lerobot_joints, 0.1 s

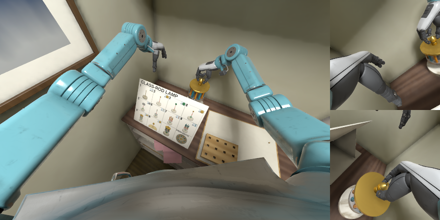R joints 52 29 -21 61 60 -75 -40, 599 -303 252, 0 0 -100, 74 67 0, 12, tips 15 27 125, 15 65 126, 6 43 74. L joints 76 -7 -48 40 47 -57 -1, 655 -57 355, 10 -11 -99, -80 58 -15, 96, tips 15 12 123, 21 -106 124, 4 -106 125. Torso joints 456. Base. Camera 99 -10 702, 57 -8 -82, -14 -99 0
{"right_j1.pos": 51.6, "right_j2.pos": 29.1, "right_j3.pos": -21.3, "right_j4.pos": 60.9, "right_j5.pos": 59.5, "right_j6.pos": -75.0, "right_j7.pos": -39.7, "right_grip.pos": 13, "right_thumb_x.pos": 15.1, "right_thumb_y.pos": 27.1, "right_thumb_z.pos": 124.7, "right_index_x.pos": 15.2, "right_index_y.pos": 65.1, "right_index_z.pos": 126.1, "right_middle_x.pos": 6.4, "right_middle_y.pos": 43.4, "right_middle_z.pos": 74.2, "left_j1.pos": 76.0, "left_j2.pos": -7.4, "left_j3.pos": -47.6, "left_j4.pos": 39.6, "left_j5.pos": 46.6, "left_j6.pos": -56.9, "left_j7.pos": -0.5, "left_grip.pos": 100, "left_thumb_x.pos": 15.2, "left_thumb_y.pos": 12.0, "left_thumb_z.pos": 123.1, "left_index_x.pos": 21.2, "left_index_y.pos": -105.7, "left_index_z.pos": 124.2, "left_middle_x.pos": 4.1, "left_middle_y.pos": -106.2, "left_middle_z.pos": 125.3, "t1.pos": 455.8, "forward.pos": 0.0, "left.pos": 0.0, "turn_left.pos": 0.0}

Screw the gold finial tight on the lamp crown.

{"right_j1.pos": 49.1, "right_j2.pos": 29.8, "right_j3.pos": -20.9, "right_j4.pos": 66.0, "right_j5.pos": 55.4, "right_j6.pos": -73.3, "right_j7.pos": -30.4, "right_grip.pos": 0, "right_thumb_x.pos": 15.6, "right_thumb_y.pos": 37.5, "right_thumb_z.pos": 121.7, "right_index_x.pos": 16.7, "right_index_y.pos": 53.6, "right_index_z.pos": 122.1, "right_middle_x.pos": 6.4, "right_middle_y.pos": 43.4, "right_middle_z.pos": 72.2, "left_j1.pos": 75.9, "left_j2.pos": -7.3, "left_j3.pos": -47.6, "left_j4.pos": 39.8, "left_j5.pos": 46.6, "left_j6.pos": -57.0, "left_j7.pos": -0.4, "left_grip.pos": 100, "left_thumb_x.pos": 15.2, "left_thumb_y.pos": 12.0, "left_thumb_z.pos": 123.1, "left_index_x.pos": 21.2, "left_index_y.pos": -105.7, "left_index_z.pos": 124.2, "left_middle_x.pos": 4.1, "left_middle_y.pos": -106.2, "left_middle_z.pos": 125.3, "t1.pos": 455.8, "forward.pos": 0.0, "left.pos": 0.1, "turn_left.pos": 0.0}
